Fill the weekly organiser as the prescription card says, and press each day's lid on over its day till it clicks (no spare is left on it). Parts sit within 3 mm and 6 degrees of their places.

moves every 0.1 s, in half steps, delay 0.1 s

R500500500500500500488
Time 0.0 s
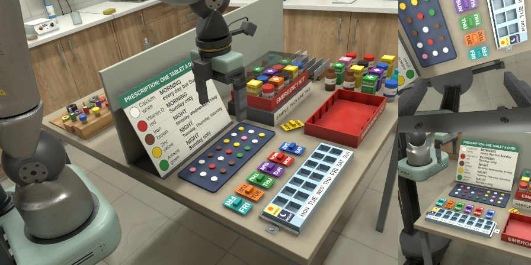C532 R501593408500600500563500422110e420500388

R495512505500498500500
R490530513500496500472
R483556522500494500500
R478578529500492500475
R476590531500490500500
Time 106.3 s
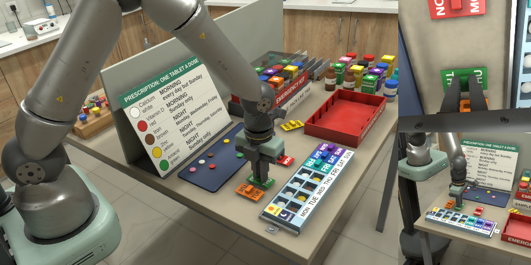C532 R521651416500600500577501436011e465522400

hold
R500498500500500500497
R500486500500500500497
R502470498500500500497
R517454496500500498497
R535448495500500500497
R562454492500500500497
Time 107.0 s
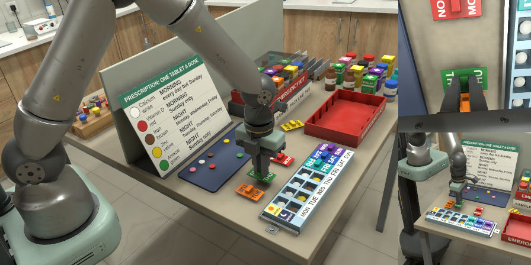C532 R522645415500600500577500436011e463520399

R584468489500500500497
R595486485498500500497
R593500486500500500497
R576512490500500500497
R554522491500500500497
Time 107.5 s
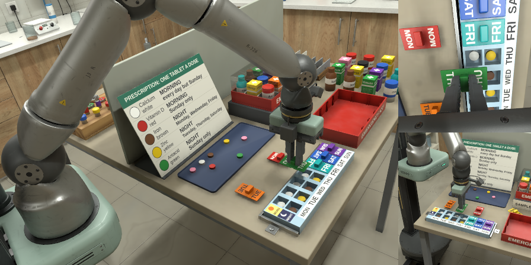C532 R544637413500600500577500436011e471527398

R527526496500500498497
R508524499500500498497
R500514500500500498497
R500506500500500500497
R500500500500500500497
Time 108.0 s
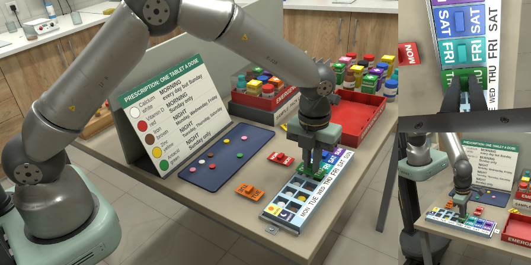C532 R551643411500600500577500436011e478533398

R500500500500500500497
R498500500500500500497
R500504500500500500497
R502510500500502500497
R502514500500502500497
R500514500500500500497e503506510
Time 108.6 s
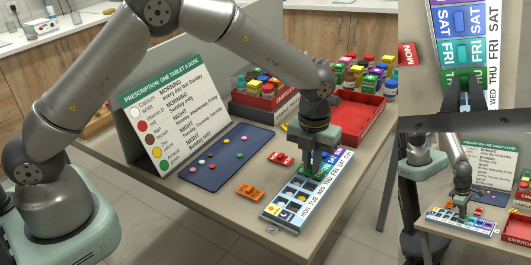C532 R551644411500600500577500436011e478534398

R500516500500500500497e505506511
R500522502500500500504e508510503
R500530500
R500540500
R500540502
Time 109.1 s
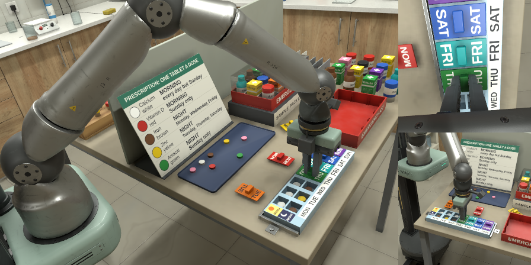C532 R551646411500600500577500436011e479535399

hold
hold
R500520500
R500506500500500500517
R500502500
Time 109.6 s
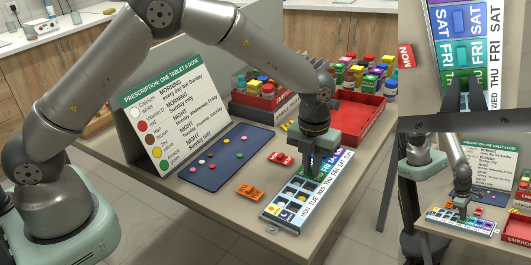C532 R551646411500600500577500436011e479535399

hold
hold
R500498502
R500484502
R499470496
R490472470
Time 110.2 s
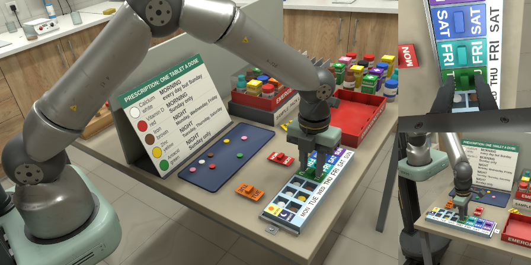C532 R551644412500600500577500436028e478534399

R483488449
R482510451
R488526466
R494522483
hold
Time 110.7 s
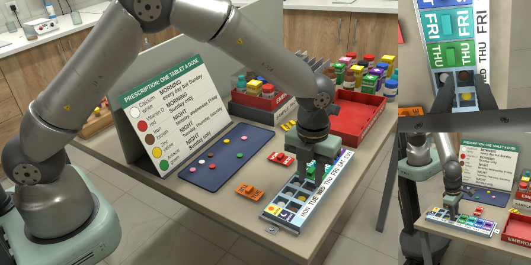C532 R548645401500600500577500436028e476531394

hold
hold
R500500500500500500472
hold
hold
hold
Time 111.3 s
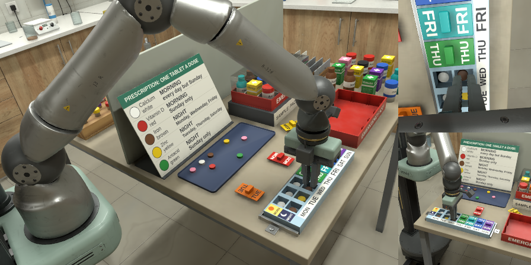C532 R548645401500600500577500436000e476531393

R500504502
R500516502
R498526502
R500522500
R500512500
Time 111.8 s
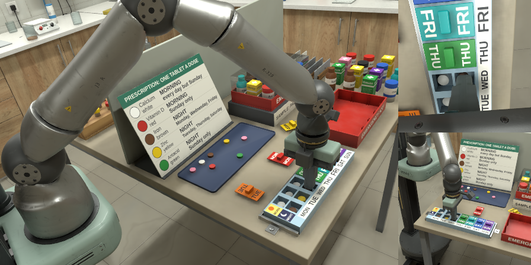C532 R548648401500600500577500436000e477532394

R502506498
R504502499
hold
R502500498
R500490498
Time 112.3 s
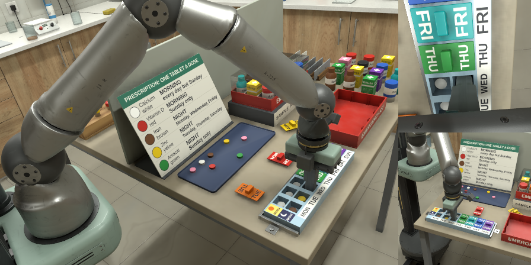C532 R548649401500600500577500436000e478533394

R500478500
R498480502
R498490502500500500528
hold
hold
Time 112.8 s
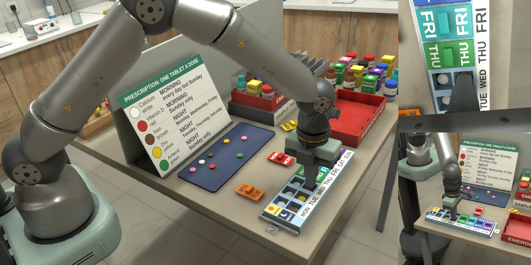C532 R548646401500600500577500436009e477532394

hold
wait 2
R500482500
R499462504500498500500
R500458526500488500500
R505466553500476502500
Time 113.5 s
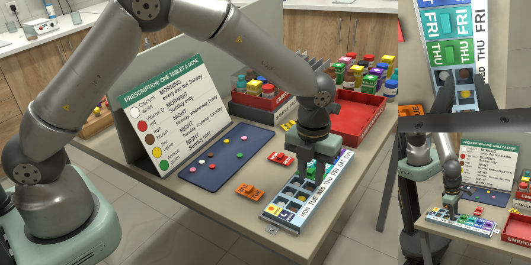C532 R548642401500600500577500436028e475530393

R508476578500470502500
R510484592500466500500
R509490598500464500500
R509494600500464500500
R509498600500466500500
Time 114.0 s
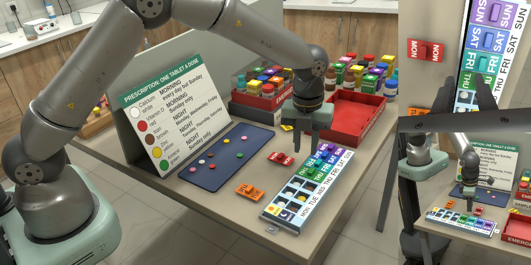C532 R550635423500600500592500461028e475531401

R511502598500466498500
R511504598500464498500
R509506598500464500500
R509510600500464500500
R509516598500464500500
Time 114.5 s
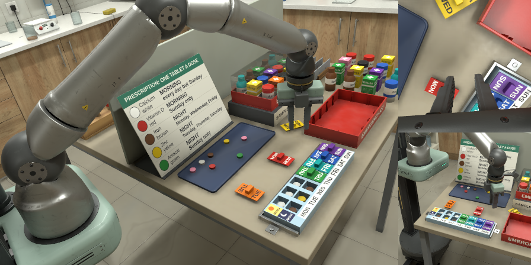C532 R552636450500600500600500493028e479540412

R509522598502466500500
R510528590502466500500
R507532566500472500500
R503534539500480498500
R502522516
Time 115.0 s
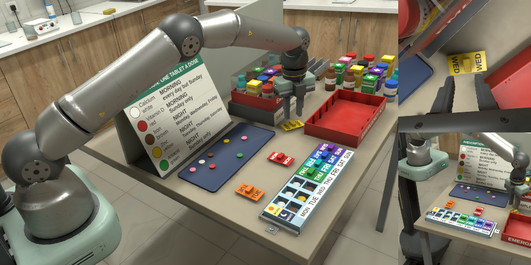C532 R554642474499600500597501525028e483558425

hold
R500500500500500500500
R500498500
hold
R500502500
R500518500
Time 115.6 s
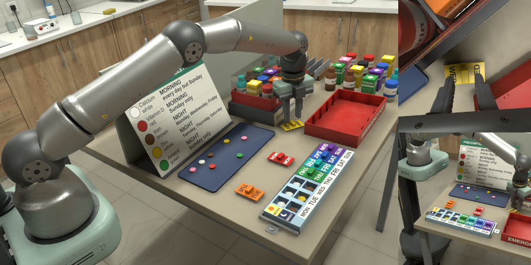C532 R554645476500600500596500529028e484560426

R500534500
R500530500
R500514500500498500500
R500504500
hold
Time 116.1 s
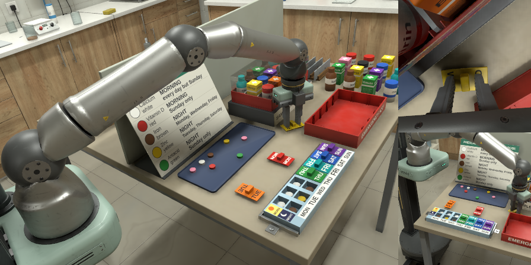C532 R554650476500600500595500530028e485563427

hold
R502500500500500500480
hold
R500500500
hold
R500498500500500500497
R500486500500500500497
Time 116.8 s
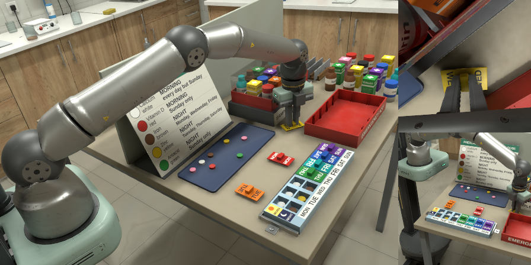C532 R554651476500600500595500530011e485563427

R498470500500500500497
R497454496500500500504
R494446487500502500500
R492448471500512500500
R490456452500524500500
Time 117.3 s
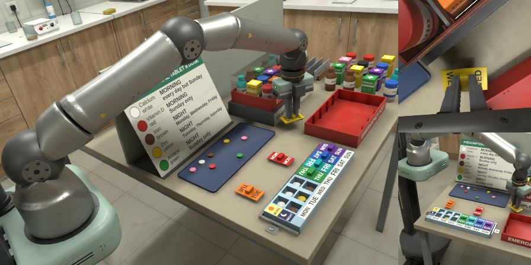C532 R554641475500600500596500530011e483557425

R491468430500530500500
R489478414500534502500
R488486406500536502500
R488492406500536500500
R488494406500536500500
